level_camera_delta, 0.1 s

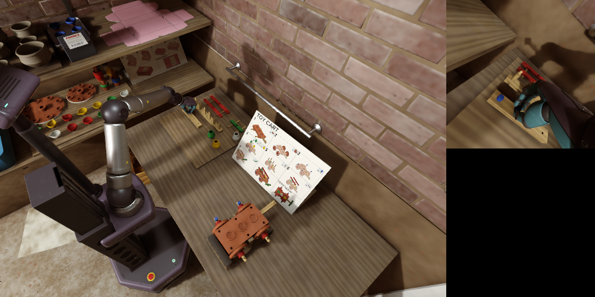R -211 1010 1010, 0 100 0, 75 0 66, 5, tips 15 37 124, 24 57 125, 6 57 125, -10 41 58, -21 40 52. Base. Camera 1865, 0 81 59, 100 1 0

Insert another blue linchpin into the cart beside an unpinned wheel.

R503467492500501500495t500508498i499496499m500496499r500500500l500500499 B500500500
